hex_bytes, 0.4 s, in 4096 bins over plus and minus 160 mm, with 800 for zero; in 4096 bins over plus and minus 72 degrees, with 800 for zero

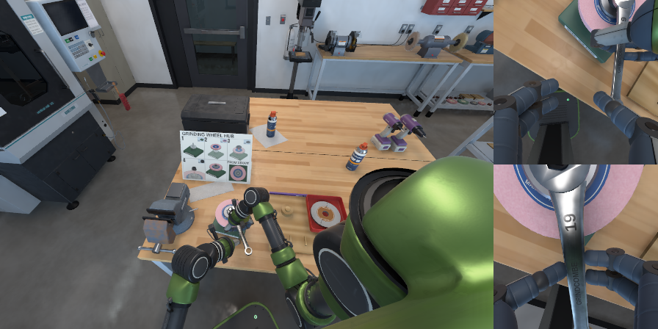R -35 812 354, -3 100 1, 92 2 39, 16, tips 0 -17 130, 12 16 131, -12 16 130. L -84 730 244, -2 94 35, 92 -12 37, 40, tips 0 29 146, 12 -28 147, -12 -28 147. Base. Camera 1836, 0 74 68, 100 0 0

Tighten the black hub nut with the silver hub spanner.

8047FB800800800800FF380080080080080080080080080068DAE498F7F87CF69EAF3800800800800800800800800800800800800
